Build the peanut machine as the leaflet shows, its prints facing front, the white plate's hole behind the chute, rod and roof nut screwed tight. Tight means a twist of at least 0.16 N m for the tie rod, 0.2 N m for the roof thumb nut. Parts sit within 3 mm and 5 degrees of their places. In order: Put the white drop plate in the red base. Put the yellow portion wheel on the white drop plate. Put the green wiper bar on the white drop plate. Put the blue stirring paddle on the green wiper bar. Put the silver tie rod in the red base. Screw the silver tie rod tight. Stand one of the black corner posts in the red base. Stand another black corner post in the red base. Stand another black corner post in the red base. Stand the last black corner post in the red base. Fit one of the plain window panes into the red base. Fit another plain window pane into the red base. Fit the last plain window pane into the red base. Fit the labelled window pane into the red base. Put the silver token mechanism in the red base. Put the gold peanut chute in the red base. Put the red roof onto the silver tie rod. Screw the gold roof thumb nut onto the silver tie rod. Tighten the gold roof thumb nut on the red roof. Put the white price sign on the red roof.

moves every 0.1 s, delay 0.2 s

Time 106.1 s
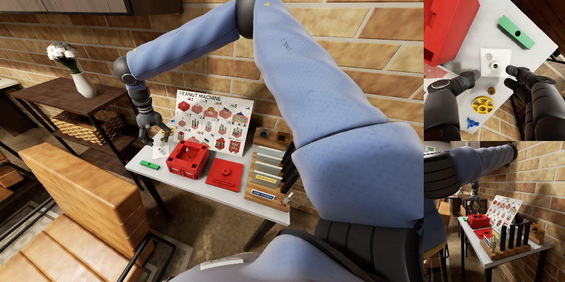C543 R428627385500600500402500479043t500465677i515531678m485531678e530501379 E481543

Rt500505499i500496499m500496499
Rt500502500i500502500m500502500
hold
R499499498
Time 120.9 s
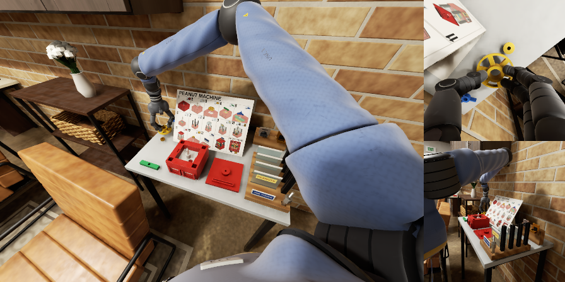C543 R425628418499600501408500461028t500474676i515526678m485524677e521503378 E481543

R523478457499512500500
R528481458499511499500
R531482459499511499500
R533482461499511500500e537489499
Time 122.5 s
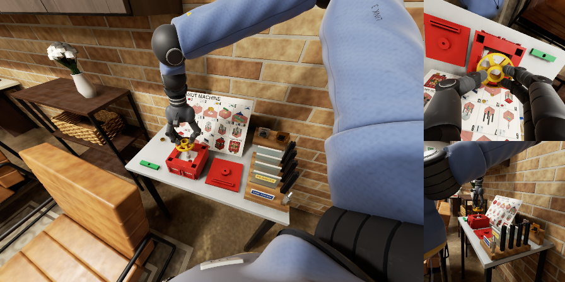C543 R470607363499600500400499506028t500474676i515526678m485524677e573485373 E481543

hold
hold
hold
hold
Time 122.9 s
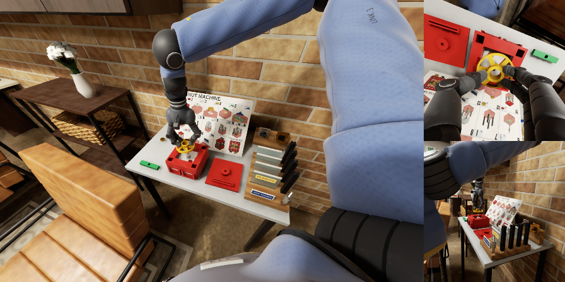C543 R470608363500600500400500506028t500474676i515526678m485524677e573486373 E481543

R501503501500506500500
R502508502501511499500
R501512501501508499500
R500514499e498509505
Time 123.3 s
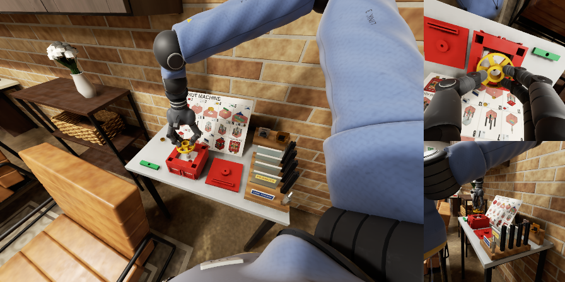C543 R471611364500600500401500516028t500474676i515526678m485524677e572488374 E481543

R500515498e500509505
R499515498e498509505
R499514498
R499512499t500505499i500494499m500495499
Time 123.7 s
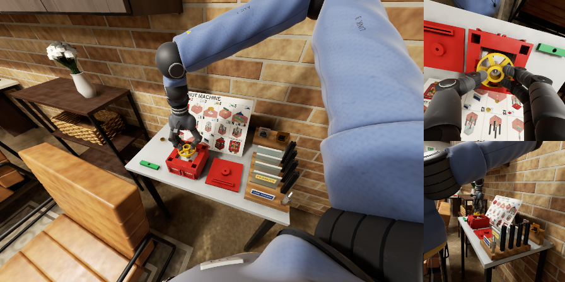C543 R471617364500600500401500517028t500474676i515526678m485524677e570491376 E481543

R500506499
R500501499
hold
Rt500507498
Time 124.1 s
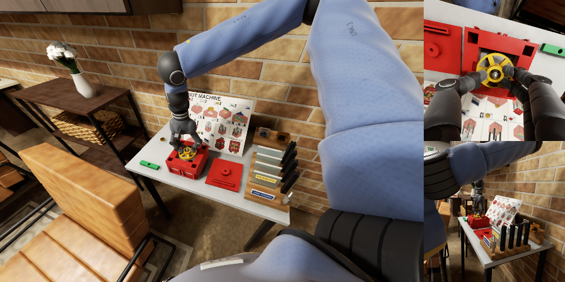C543 R471620364500600500401500517028t500474676i515525678m485523677e570493377 E481543

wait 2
R499500499
R499502499500499500500
R499503498
R499503498
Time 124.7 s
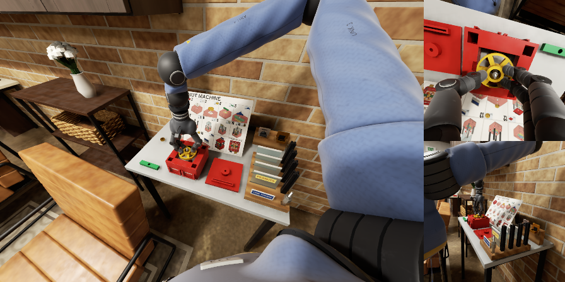C543 R471621364500600500401500517028t500474676i515525678m485523677e569494378 E481543

R499503499
R499503499
hold
hold
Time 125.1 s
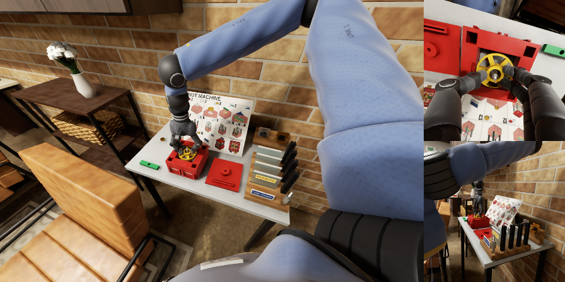C543 R471623364500600500401500516028t500474676i515525678m485523677e569495378 E481543

hold
R499505499
R499512499
R499512499
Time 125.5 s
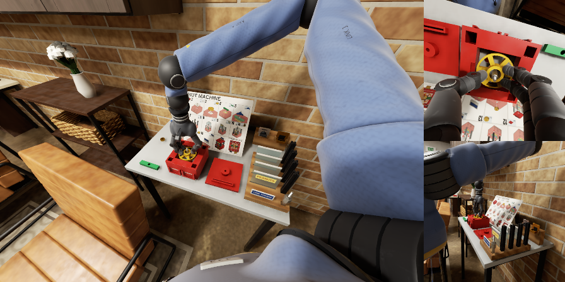C543 R471623364500600500401500516028t500474676i515525678m485523677e569496379 E481543

R500508499
R500504498
hold
hold
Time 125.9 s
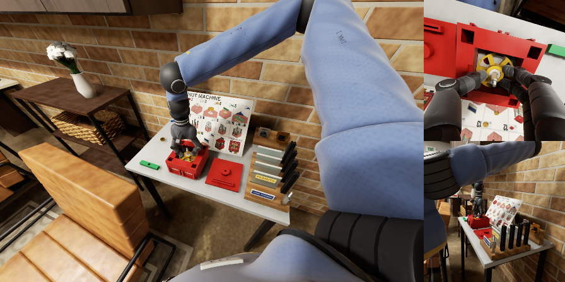C543 R471628364500600501401500516027t500474676i515525678m485523677e568498380 E481543

R499503499499500499500t500505499i500495499m500497499
Rt500502500i500499500m500499500
Rt500499500i500501500m500501500
Rt500498500i500503500m500503500
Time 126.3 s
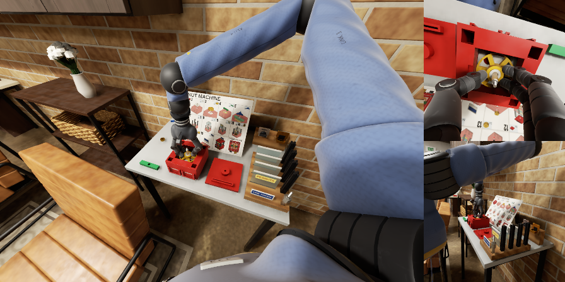C543 R471628364500600500401500516028t500474676i515525678m485522677e568499380 E481543

Rt500497500i500504500m500504500
R499500499
R499489499t500498500m500505501e502492497
R498475499i500503500m500505501e506484493
R498462498m500504501e508478489
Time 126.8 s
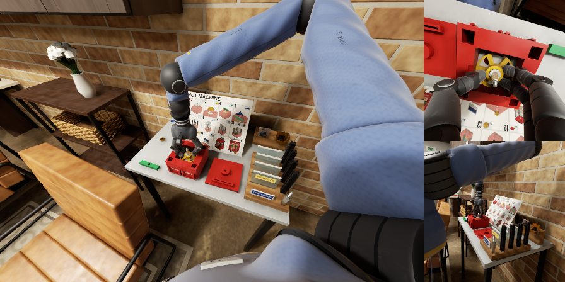C543 R471627364500600500401500516033t500471676i515528678m485523676e569497379 E481543

R498458498500499500500e507477487
R492467499500492500500
R485481500500485499500t500499500i500499500
R480491501500482499500m500501500
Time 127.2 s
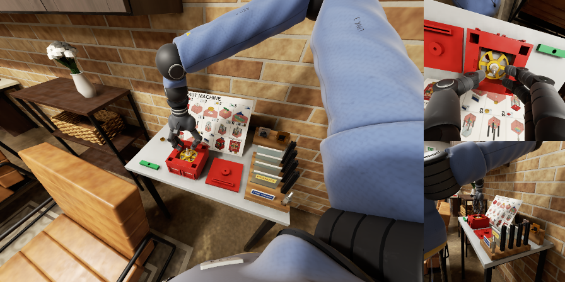C543 R470612364500600500401499514037t500470676i515530678m485528678e571487374 E481543

R477497500499481500500
R477501498500481500500e479498501
R477504497500481500500e476498501
R476506497500481500500
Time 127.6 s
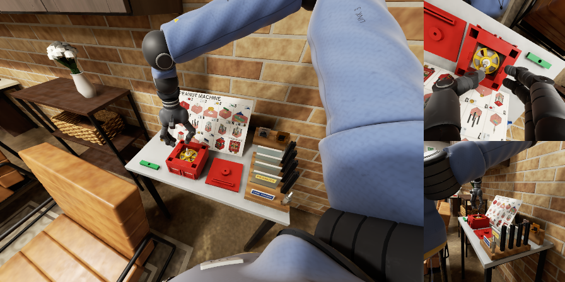C543 R461609365500600499401500486038t500469676i515529678m485529678e561485374 E481543

R475509497500482500500
R475511497500482501500
R475512496500481501500
R475514495501481501500e471505500
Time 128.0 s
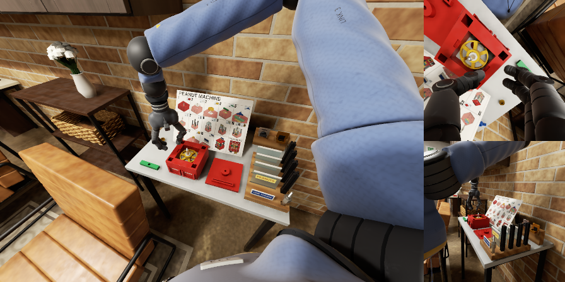C543 R451613364501600499409500458038t500469676i515529678m485529678e549486375 E481543

R474514495501481501500
R473513495500481501500
R473514496500482500500
R474515496500482500500
